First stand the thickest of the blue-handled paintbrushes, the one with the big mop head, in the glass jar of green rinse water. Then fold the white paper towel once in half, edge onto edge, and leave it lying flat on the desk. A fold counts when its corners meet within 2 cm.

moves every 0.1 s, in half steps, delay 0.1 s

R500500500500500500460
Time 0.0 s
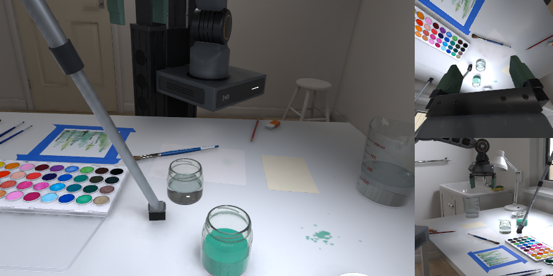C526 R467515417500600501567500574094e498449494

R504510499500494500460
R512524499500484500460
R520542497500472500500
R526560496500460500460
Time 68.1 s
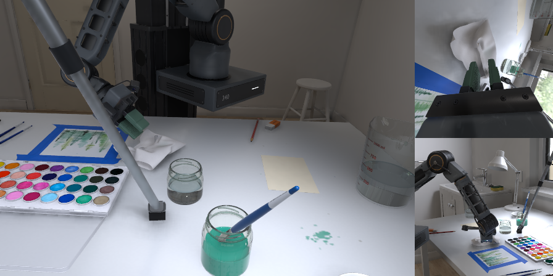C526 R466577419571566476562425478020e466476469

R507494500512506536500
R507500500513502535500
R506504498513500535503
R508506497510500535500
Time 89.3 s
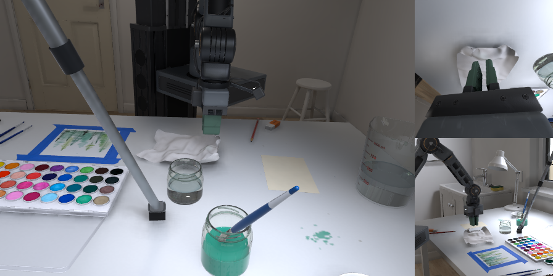C526 R507573415499600501506501400012e507460470

R497498500499524498500
R497498500499516498500
R498500501500510500500
hold
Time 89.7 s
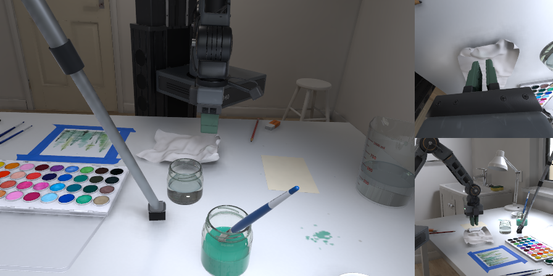C526 R506573415500600500489500401012e506460470

R500500500
hold
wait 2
R500502500500508500500
R499504498502518499500
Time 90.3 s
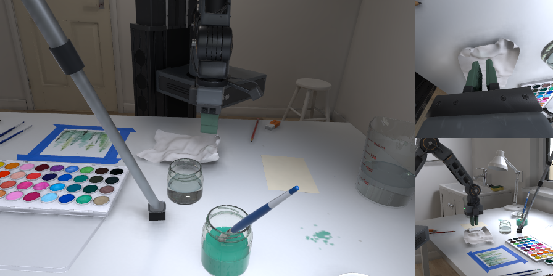C526 R506573415500600500488500401012e507460470

R496508498503528498500
R496510498503538498500
R498512497504542499500
R498512497504540499500
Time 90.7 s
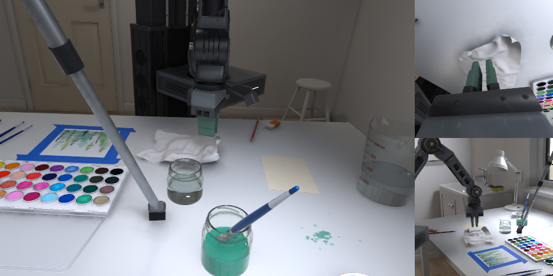C526 R505575414502600502465503406012e506461469

R498512497502536499500
R497514500502530499500
R499528498502518499500
R499542498500508500500
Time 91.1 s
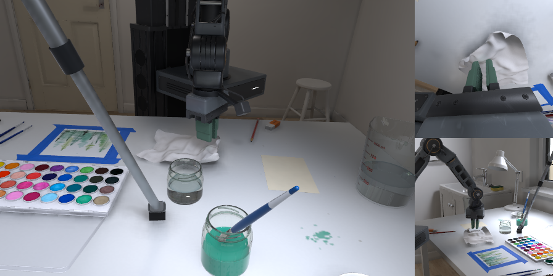C526 R505578414503600504443505418012e505463466

R500544500
R500534500
R500526500500500500500
R501522502500500500512
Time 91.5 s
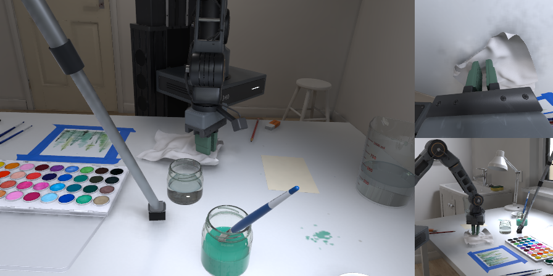C526 R505587414503600504441505419012e505469460

R504514505498500501500
R507506510498500501524
R508506511498500501500
R508506511498500501522
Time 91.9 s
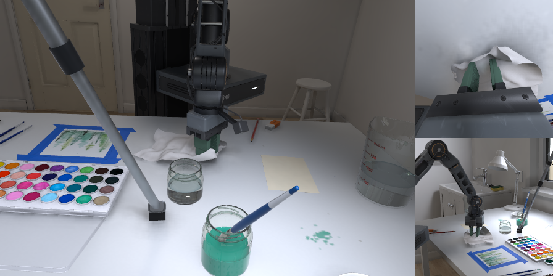C526 R506588415502600503441503419029e506468460

R507506512
R507506510500500500500
hold
R503506508
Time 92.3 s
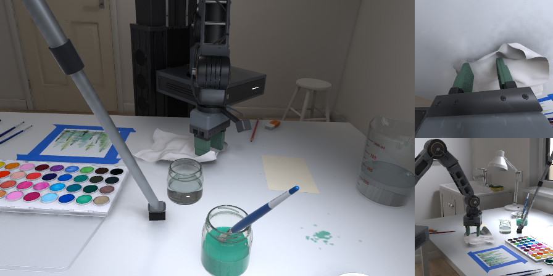C526 R507588417501600501441501419047e507467462

R501506504
hold
hold
R504506509502500499512
R508506514502500499524
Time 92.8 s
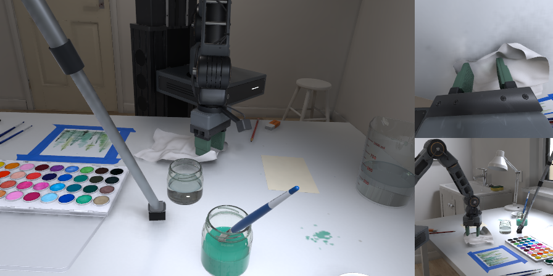C526 R507588417501600501441501419047e507467462

R511506515
R509506513502500499535
R509506513
R508506511502500499534
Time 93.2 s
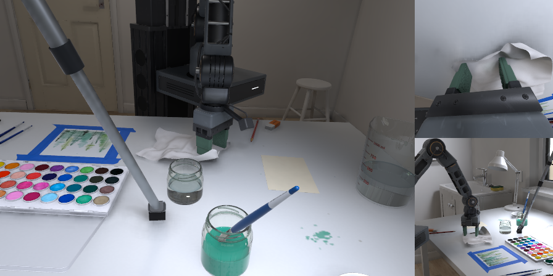C526 R509588420501600500441501419064e508466463

R507506512
R507506512502498499500
hold
R502502503
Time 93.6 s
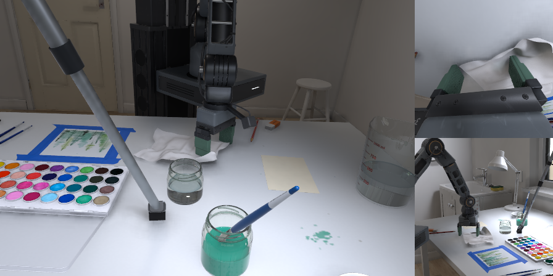C526 R511588422500600500441500419094e509465464

R502482503
R501462502502498499460
R499456498500492500460
R496464495500482500460
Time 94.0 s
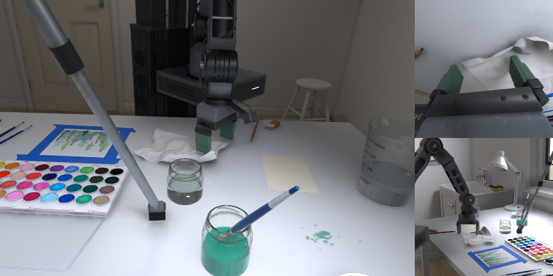C526 R511584422501600500442501419094e509463467

R493474490500468500460
R492480489500456500460
R489482488500450500468
R488482487500450500500
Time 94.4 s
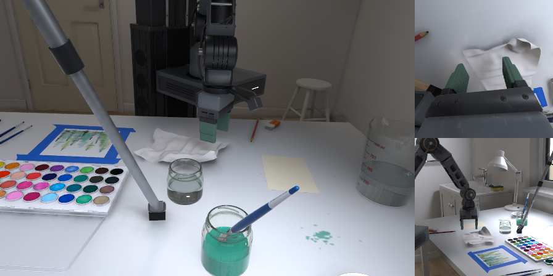C526 R509578420501600500461501408063e508460470

R491484487500454500500
R493488490500460500500
R494490492498468501500
R494490492498474501500
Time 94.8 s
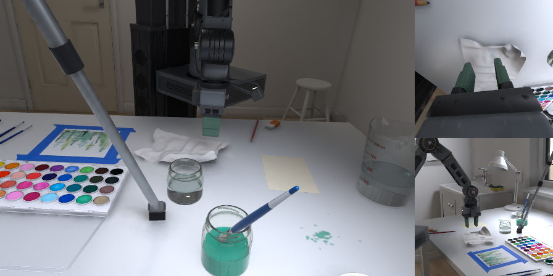C526 R507575418501600501495501400040e507459471

R496494495500480500500
R498496497500488500500
hold
R500500500500498500500
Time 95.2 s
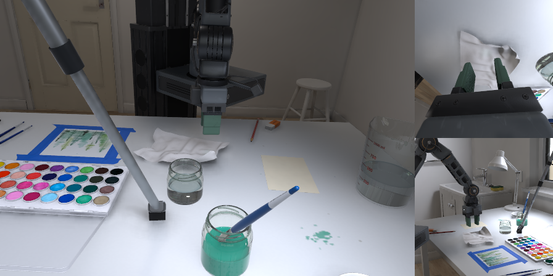C526 R506573417500600500511500401040e507459472

hold
hold
hold
R497512485497494500472
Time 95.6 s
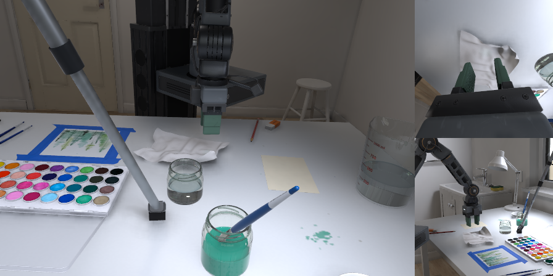C526 R506573417500600500512500401040e507459472

R495528469492486499500
R494542472492486499500
R495550484494492499500
R500546493
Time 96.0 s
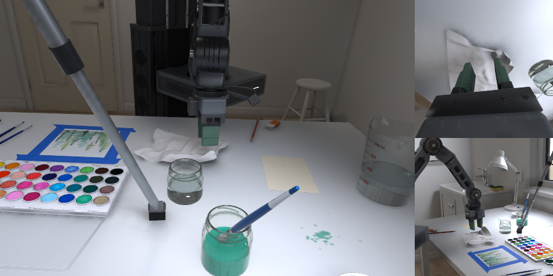C526 R505580412501600496520496402035e506463467

R500538497500498500500
R500530500
R500524500500500500511
R501514494
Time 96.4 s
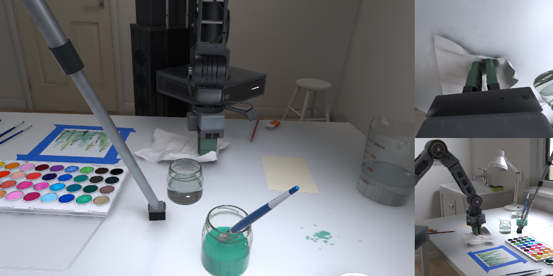C526 R505588411501600495521495402013e506468461

R503508490503500500523
R505508486504500502500
R505506486503500500534
R503506488
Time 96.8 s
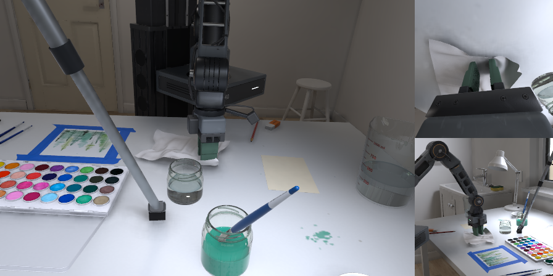C526 R506588409500600497521497402027e506470459

R505508489502500499528
R505508489
R503508490501500502522
R503508490
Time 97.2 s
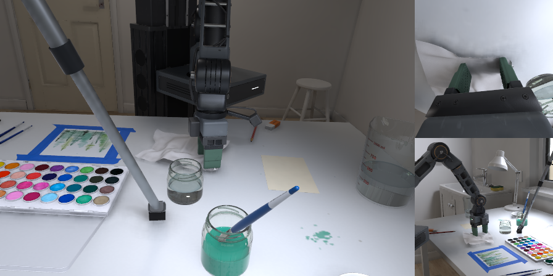C526 R506588406501600498521498402063e507471458

R503508490500500500515
R503506488
R505506489499500498514
R505506486
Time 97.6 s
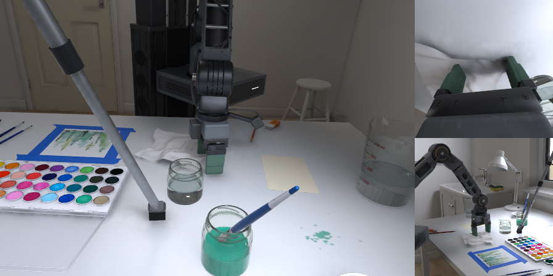C526 R507588403500600499521499402091e507473456

R503506488
hold
R502502496
R502484499
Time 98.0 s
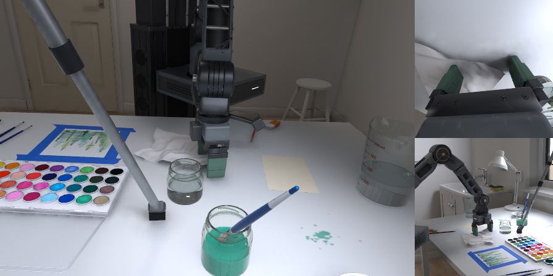C526 R507588401500600500521500402094e507474456

R498464501497500500460
R489454508500492500460
R476458518500484500460
R458468531500472500500
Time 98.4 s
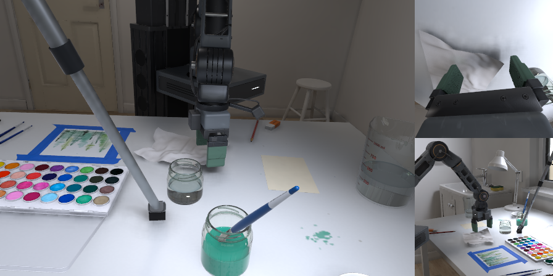C526 R506581403500600499525499403092e507470459

R444474541501464502460
R440478544501462502460
R445480540501462502460
R453484534503468500500
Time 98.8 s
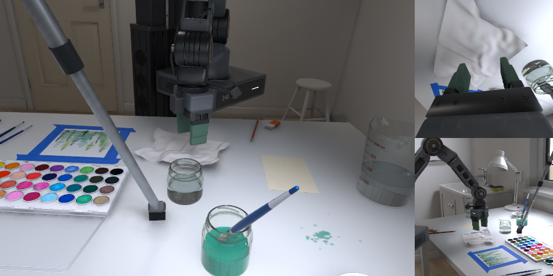C526 R494575411500600499550499413056e502463467

R461486528503474500500
R473490520500482500500
R482494513500488500500
R492496506501494502500
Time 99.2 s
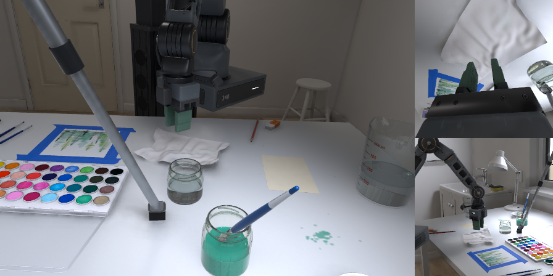C526 R487572417501600500564499423030e498460472

R497498502
R500500500
hold
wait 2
R490508507500510500482
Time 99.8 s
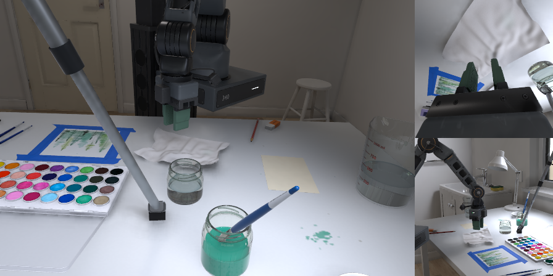C526 R486572417500600500565500424030e498459472

R481518514503520500500
R470524520504528502500
R467530522505534504500
R469536522505530504500
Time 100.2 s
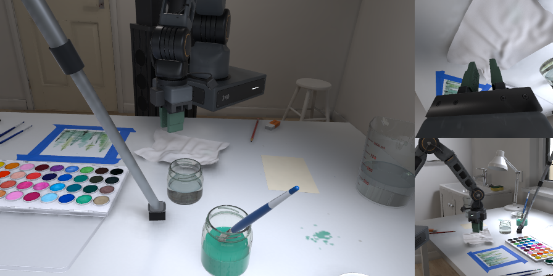C526 R482575420499600502555502416020e496460471

R477540517502522503500
R489538508501512502500
R497536502
R500532500
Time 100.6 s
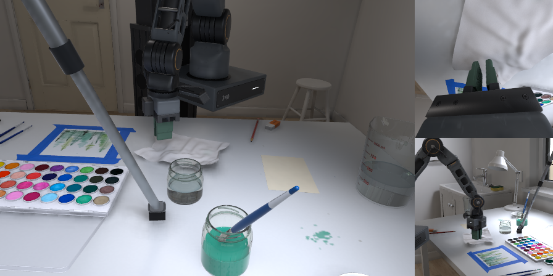C526 R478584424498600505540505408012e492464467

R498524501500500500512
R496512505497500500500
R495508511497500500524
R494506512497500500500
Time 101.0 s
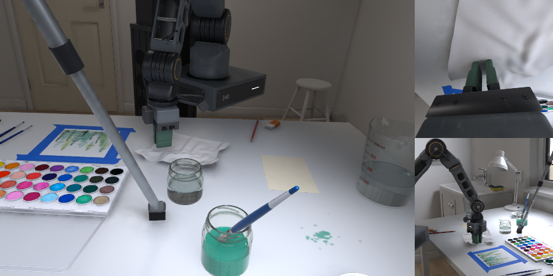C526 R477588424498600504539504408017e491467465

R495506511499500498522
R497506512
R497506512500500500515
R495506514
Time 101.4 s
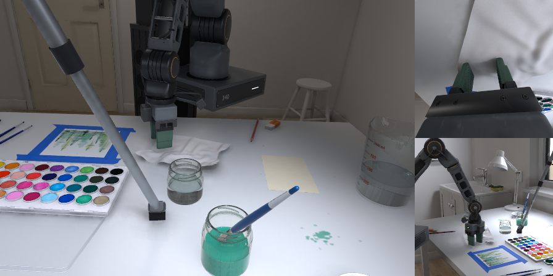C526 R476588427499600502539502408048e490466466

R495506514500500500514
R493506515
R495506514503498500515
R495506514503498500500
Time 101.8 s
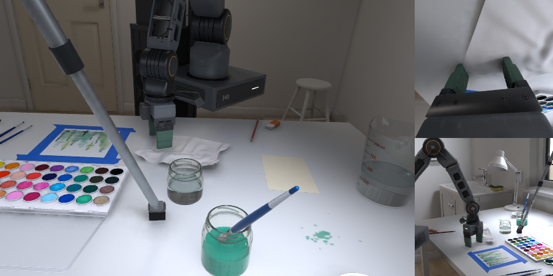C526 R475588430500600500539501408074e489464468

R495506514501500502515
R493506515503500500500
R494506512
R497506510503500500500
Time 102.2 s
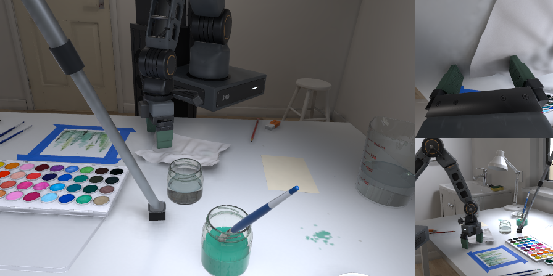C526 R474588432500600500540500408094e488464469

R500500507
R501480504
R500458500503498500460
R500456497501488502460
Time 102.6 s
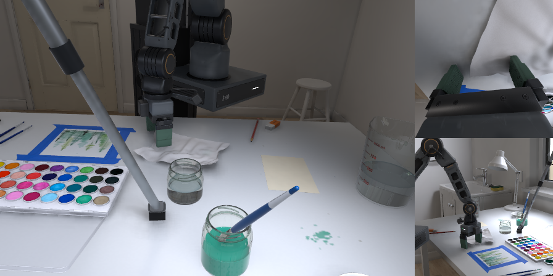C526 R473585433500600501540501408094e489461472

R502470493501474502460
R503482488500458500460
R505490484500446500460
R507494482500440500460
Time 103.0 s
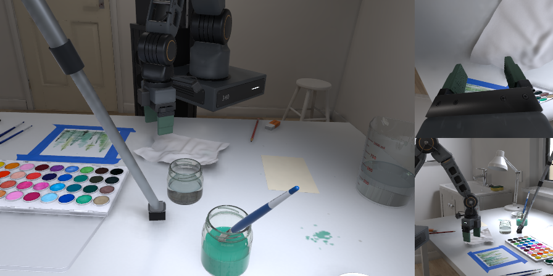C526 R474580432499600501556501417071e491459474

R506494481500438500460
R504492482499436498460
R505492484500438500500
R505494484500444500500
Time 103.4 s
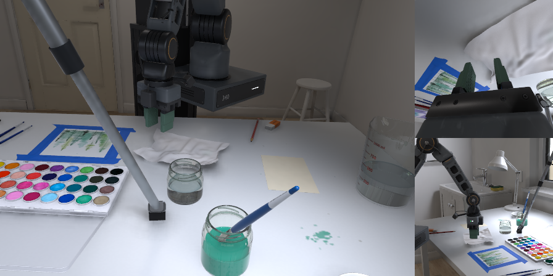C526 R475578428500600500588500452035e492459474

R507496485500452500500
R505496489500462500500
R503496490500468500500
R500498493500478500500
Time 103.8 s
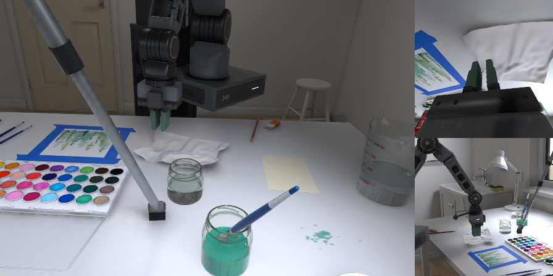C526 R476577425500600500599501487013e493460473

R501498494500484500500
R500500497500484500500
R500502497500480500500
R498504497498470501500
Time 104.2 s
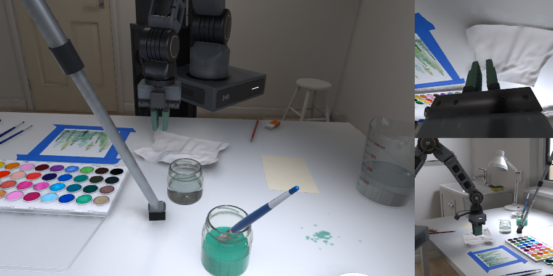C526 R476577423500600500600500502013e493460472

R499506496498460501500
R498506494500456503500
R497506492498454504500
R498506494498452504500
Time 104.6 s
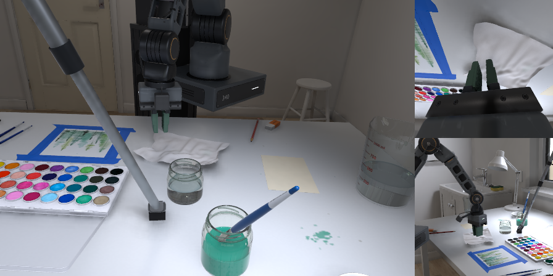C526 R476578422498600499594502534013e492461471

R499506496500452503500
R498506494500456503500
R498506494498462501500
R498516497498472501500
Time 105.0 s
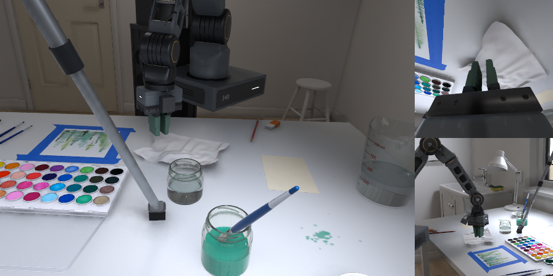C526 R475579421497600497577504564013e492462470

R499526498498480501500
R499532498
R500532500
R500530500500500500500
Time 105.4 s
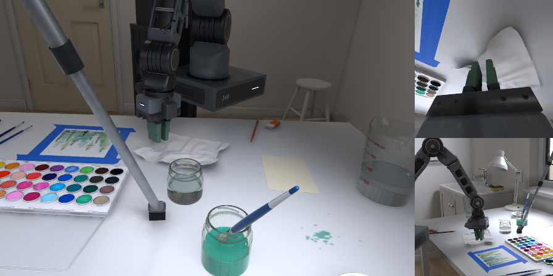C526 R475584420497600496568505573013e491464467

R500524500500500500511
R496512495502500499500
R492508493503500498523
R490506490
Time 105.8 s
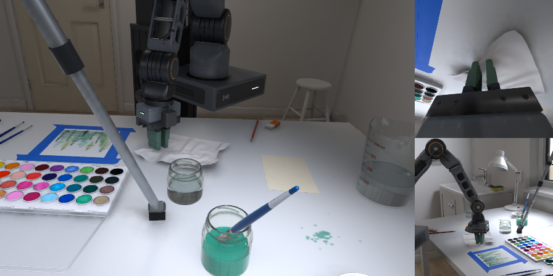C526 R475588420497600497568504573014e490467464

R491506491502500499524
R492508493
R492508493502500499518
R492508493
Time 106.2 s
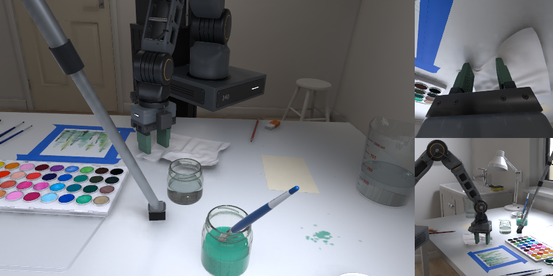C526 R472588418498600498568502573047e489468463

R491506491500502500515
R490506490
R491506491500500500514
R490506490
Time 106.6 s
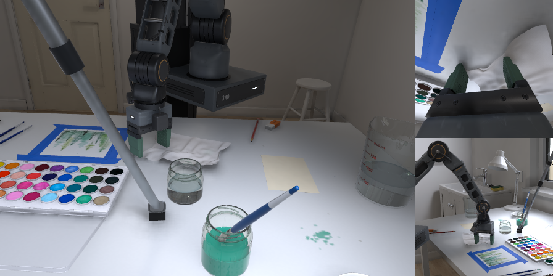C526 R471588416499600499568501573071e488470462

R491506491498500501515
R490506490
R491506491
hold
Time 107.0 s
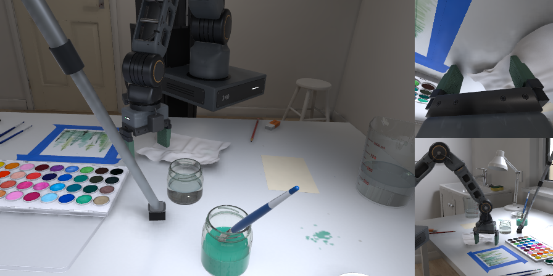C526 R469588414500600500568500573094e487471461

R496502495
R498482497
R499458498498502501460
R508452504500512500460
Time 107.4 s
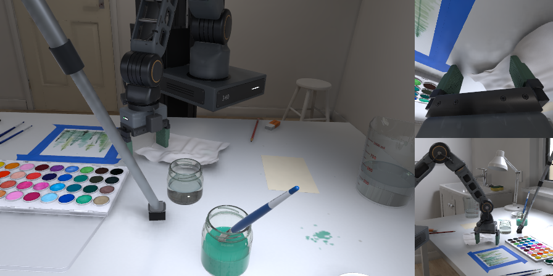C526 R468586413499600499568501573094e487469463

R520460507500524500460
R533468511500538500500
R539472513500544500460
R526484508500528500460
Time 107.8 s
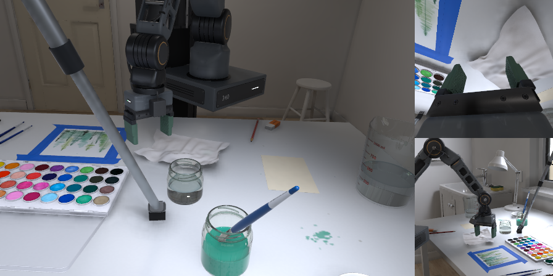C526 R472578414499600499580501560075e491465467

R508496501502510499464
hold
R500500500
hold
